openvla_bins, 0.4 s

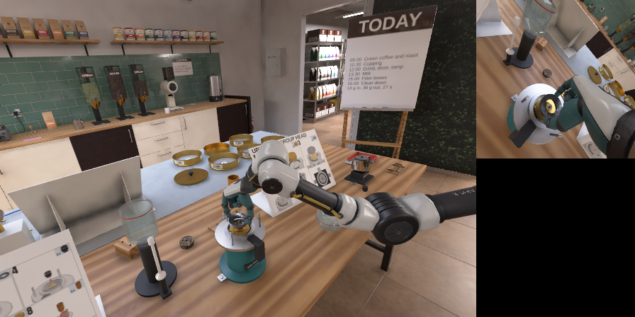R 1 171 649, 8 93 37, -85 -13 50, 34, tips 15 13 125, 15 79 126, 6 45 63, -10 43 56, -22 42 51. Base. Camera 1380, -7 -92 -37

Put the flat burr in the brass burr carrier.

128 131 129 128 128 128 50 128 128 128 128 128 128 128 128 128 128 128 128 128 128 128 128 128 128
